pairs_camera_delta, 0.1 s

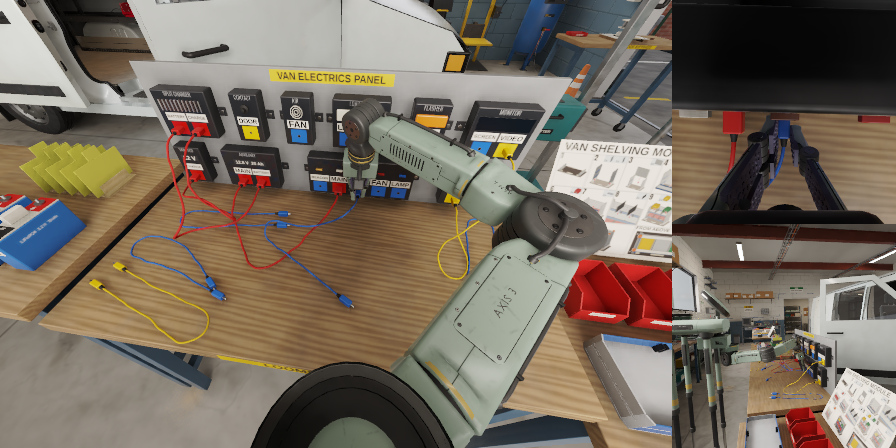R 65 -95 722, 3 47 88, 99 9 -8, 13. Base. Head 8 46. Camera 530, 0 -70 -72

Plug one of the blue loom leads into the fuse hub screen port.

position x=+1 y=-7 z=+7 rotation rx=+1.2 ry=-0.1 rz=-0.1 grip=-13 | base forward=+0 left=+0 turn_left=+0.0
